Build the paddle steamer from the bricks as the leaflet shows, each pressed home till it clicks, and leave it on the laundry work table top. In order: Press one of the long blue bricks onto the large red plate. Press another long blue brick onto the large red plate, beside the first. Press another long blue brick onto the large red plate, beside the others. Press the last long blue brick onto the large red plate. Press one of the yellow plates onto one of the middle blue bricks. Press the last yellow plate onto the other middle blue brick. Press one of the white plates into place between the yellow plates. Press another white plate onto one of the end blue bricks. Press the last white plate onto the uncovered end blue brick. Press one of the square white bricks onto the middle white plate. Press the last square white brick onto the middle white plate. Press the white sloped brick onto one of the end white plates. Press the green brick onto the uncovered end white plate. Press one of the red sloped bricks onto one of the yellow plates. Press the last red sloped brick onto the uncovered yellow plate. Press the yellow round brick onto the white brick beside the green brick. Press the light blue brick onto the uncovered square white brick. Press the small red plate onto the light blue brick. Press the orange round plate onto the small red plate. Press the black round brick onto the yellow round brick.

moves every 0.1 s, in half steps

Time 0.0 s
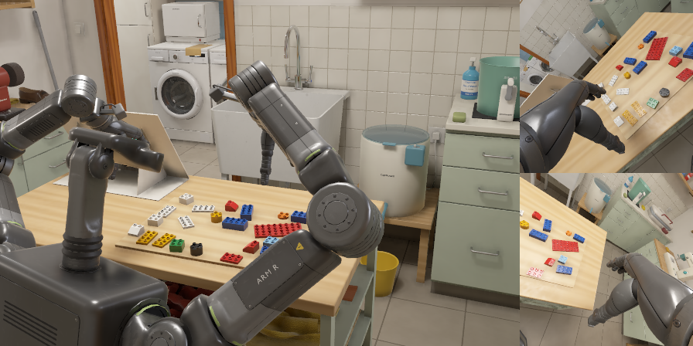C521 R506602508500600500557500582096t515488623i521606624m504606625r487607622l472604602e526591427 L417616556500600500443500418096t515512623i521394624m504394625r487393622l472396602e335606547

R499498498 L499498498
R497490495e507506515 L500490496e509506511
R495472491502500499500e514512531 L498472492502500499500e522506521
R496454493e513506544 L496454493e532500525
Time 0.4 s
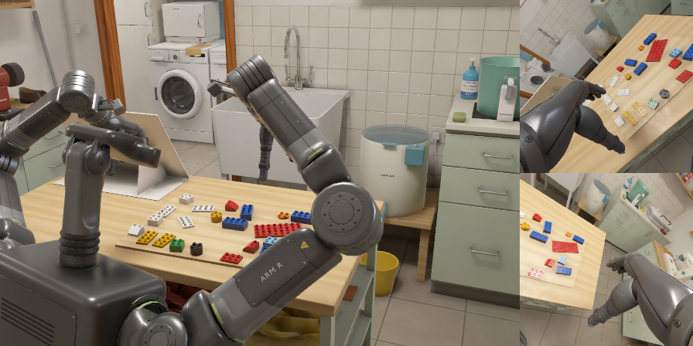C521 R505597507500600501557499582096t515488623i521606624m504606625r487607622l472604602e528592431 L416612555501600501443501418096t515512623i521394624m504394625r487393622l472396602e337607549

R499448494e506498545 L497448495e535492523
R501452497e500494542 L499452498e534488517
R503464501e498498539 L501462502e532492514
R503480505e498496524 L504478502e528500511
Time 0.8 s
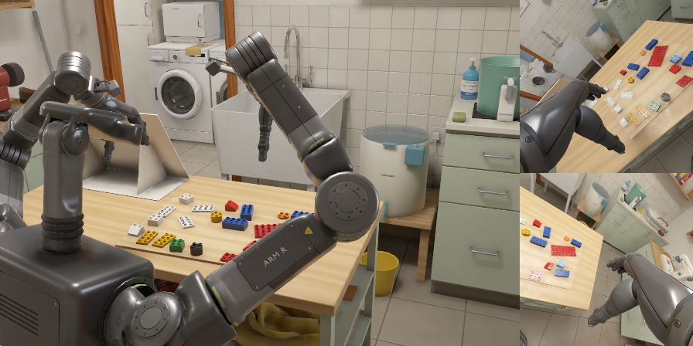C521 R505588507500600501557499582096t515488623i521606624m504606625r487607622l472604602e528591439 L416602556501600500443501418096t515512623i521394624m504394625r487393622l472396602e344605553

R504496507498500501500e500500512 L505496504498500501500e520506509
hold
hold
hold
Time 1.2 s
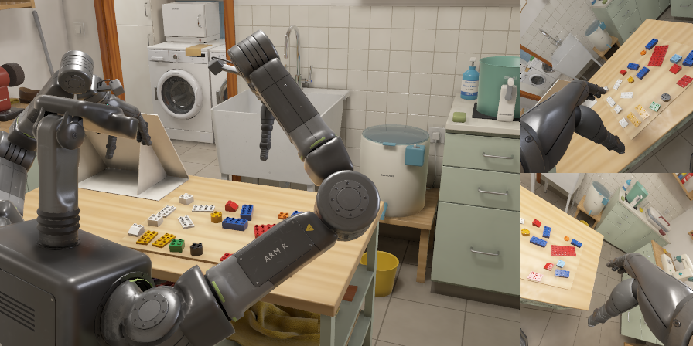C521 R506589508500600500557500582096t515488623i521606624m504606625r487607622l472604602e528591441 L417603556500600499443500418096t515512623i521394624m504394625r487393622l472396602e346606554

hold
B502499498
B509496487
B520492469
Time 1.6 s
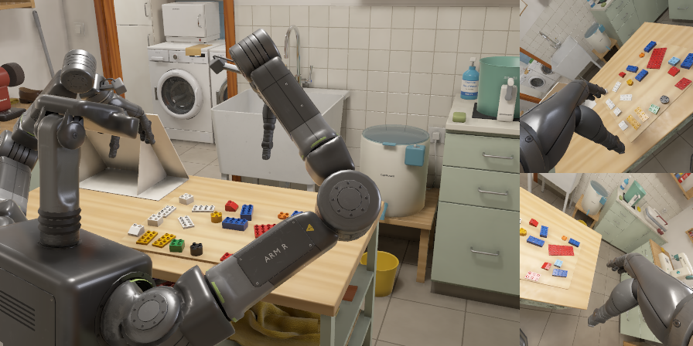C521 R509588506500600500559500580096t515488623i521606624m504606625r487607622l472604602e530591440 L421602557501600500441500419096t515512623i521394624m504394625r487393622l472396602e349606556

B530487453
B537483443
R510502500 B538482441
B534484447
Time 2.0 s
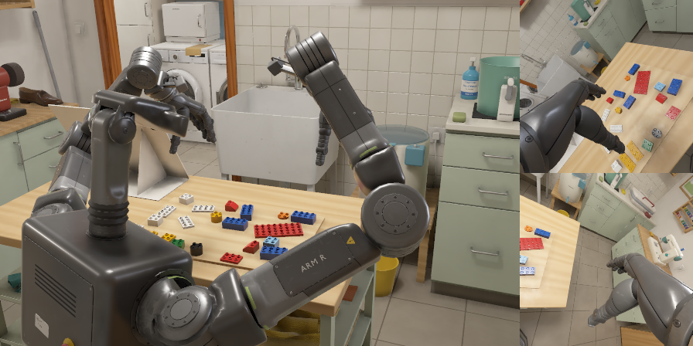C521 R534589498499600500571500571096t515488623i521606624m504606625r487607622l472604602e543592427 L455603561500600499429499429096t515512623i521394624m504394625r487393622l472396602e384606571

B526488459
B515493477
hold
hold
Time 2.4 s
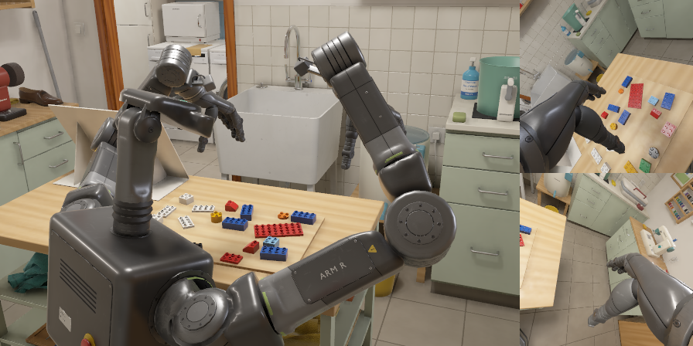C521 R545588491500600500576500565096t515488623i521606624m504606625r487607622l472604602e550591420 L471603560500600500424500435096t515512623i521394624m504394625r487393622l472396602e402605576

hold
hold
hold
hold
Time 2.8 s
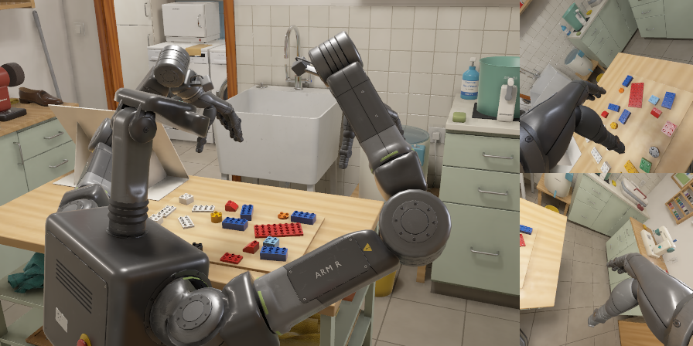C521 R545589492500600500576500565096t515488623i521606624m504606625r487607622l472604602e549591420 L471603561500600500424500435096t515512623i521394624m504394625r487393622l472396602e402606576

hold
hold
hold
hold
E502501
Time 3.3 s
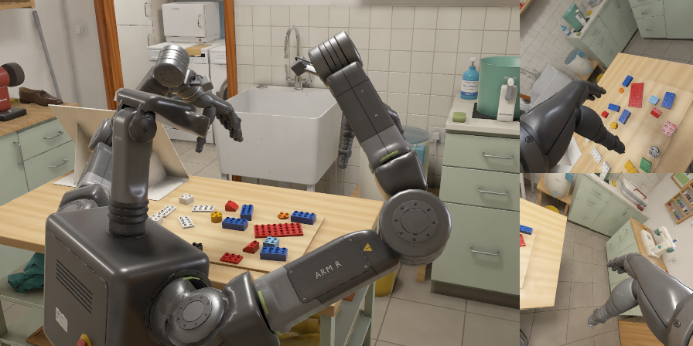C521 R545588491500600500576500565096t515488623i521606624m504606625r487607622l472604602e550591420 L471603560500600500424500435096t515512623i521394624m504394625r487393622l472396602e402606576

E518510
E548527
E582546
E607561
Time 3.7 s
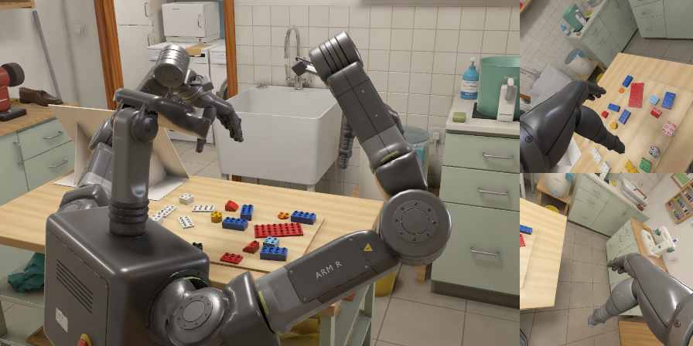C521 R545589491500600500576500565096t515488623i521606624m504606625r487607622l472604602e550591420 L471603560500600500424500435096t515512623i521394624m504394625r487393622l472396602e402606576

E617567
E608562
E582546
hold
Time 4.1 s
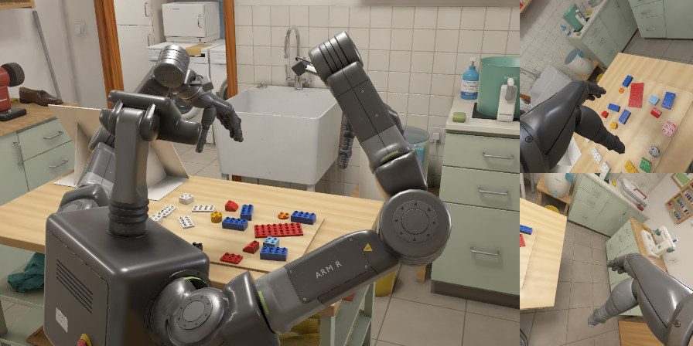C521 R545588491500600500576500565096t515488623i521606624m504606625r487607622l472604602e550591420 L471603560500600500424500435096t515512623i521394624m504394625r487393622l472396602e402606576

hold
hold
hold
hold
hold
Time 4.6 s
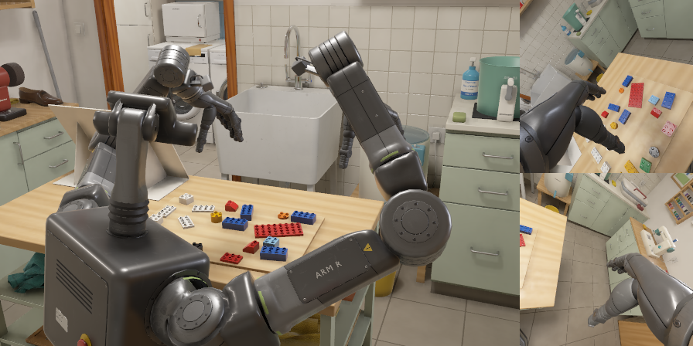C521 R545588491500600500576500565096t515488623i521606624m504606625r487607622l472604602e550591420 L471603560500600500424500435096t515512623i521394624m504394625r487393622l472396602e402606576

hold
L487494515500492500500
L473492535500482500500e469490495
L457488555500468500500e443484492
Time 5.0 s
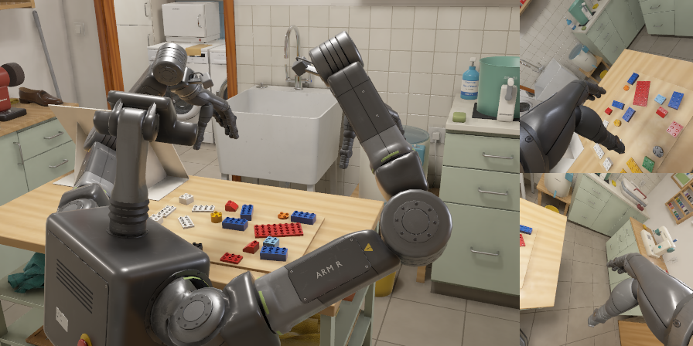C521 R545588491500600500576500565096t515488623i521606624m504606625r487607622l472604602e549591420 L467602566500600500430500428096t515512623i521394624m504394625r487393622l472396602e399605576

L447484568500456500500e436472484
L442484578500446500500e435466478
L440482582502438500500e441460474
L440482580502434500500e449454469
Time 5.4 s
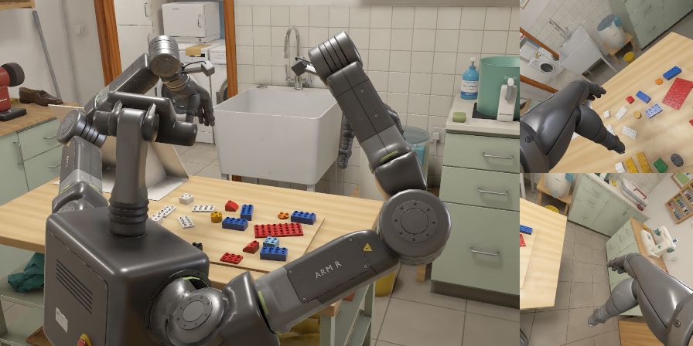C521 R545588492500600500576500565096t515488623i521606624m504606625r487607622l472604602e549591420 L456599581500600499460499409096t515512623i521394624m504394625r487393622l472396602e385598571

L443482576502434500500e463450468
L445484576502432500500e474448466
L447484574502432502500e487448469
L445484574500432502500e499448470
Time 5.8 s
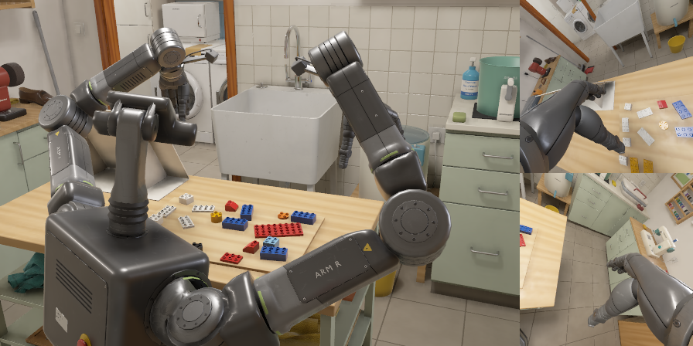C521 R545588492500600500576500565096t515488623i521606624m504606625r487607622l472604602e550591420 L443596599500600499514499401096t515512623i521394624m504394625r487393622l472396602e379588565

L445482574502434502500e509450473
L445482576502434502500e524456477
L444482578502434502500e536460482
L446482578502438502500e547468489
